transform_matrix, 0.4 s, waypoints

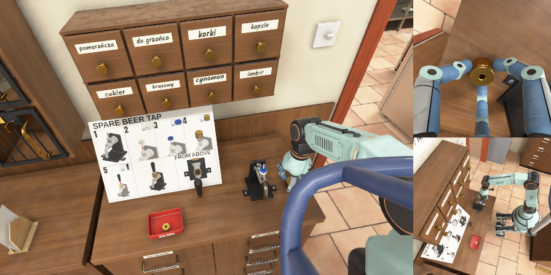R 447 -64 25, 0 0 -100, 18 98 1, 37, tips 0 -26 147, 23 13 146, -23 13 147. Base. Camera 66 345 746, 69 -20 -69, -33 -94 -6
matrix: -0.983 0.185 0.002 0.447 0.185 0.983 0.005 -0.064 -0.001 0.005 -1.000 0.025; gripper: 0.037; thumb: 0.000 -0.026 0.147; index: 0.023 0.013 0.146; middle: -0.023 0.013 0.147
base: 0.000 0.000 0.000

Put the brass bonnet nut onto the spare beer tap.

gripper: 0.029; thumb: 0.000 -0.022 0.146; index: 0.019 0.011 0.145; middle: -0.017 0.010 0.146
